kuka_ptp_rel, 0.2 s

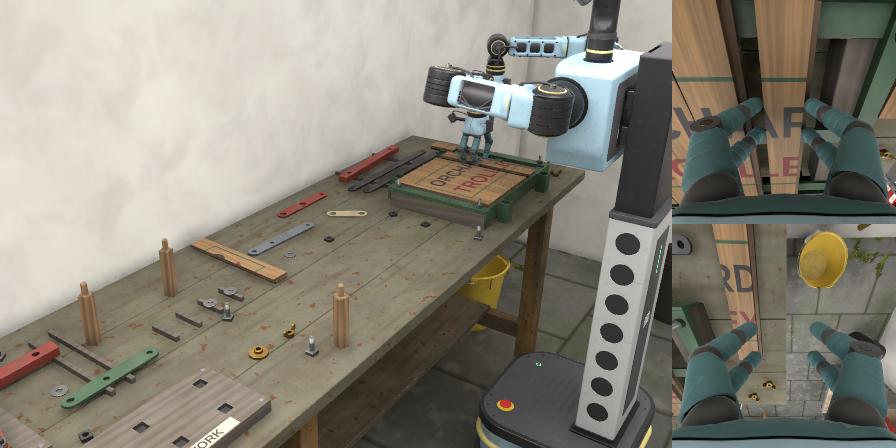R joints 91 69 -90 98 -90 90 -62, 479 -364 946, 1 0 -100, 1 -100 0, 54, tips 19 -35 131, 19 35 131, -19 36 131, -19 -35 131. L joints 94 0 -102 87 -85 76 -4, 397 -94 890, 0 -4 -100, 0 -100 4, 43, tips 19 29 130, 19 -30 131, -19 -30 131, -19 29 130. Torso joints 674. Base. Camera -458 1694 1593, 55 -72 -42, -80 -60 -1

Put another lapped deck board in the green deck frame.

L: PTP_REL {A1 1.33, A2 -4.39, A3 -0.50, A4 -0.84, A5 1.54, A6 4.78, A7 3.19}
L: GRIP(43.6)
L: SET_thumb({thumb_x 0.0, thumb_y 0.9, thumb_z 0.0})
L: SET_ring({ring_x 0.0, ring_y 1.0, ring_z 0.1})
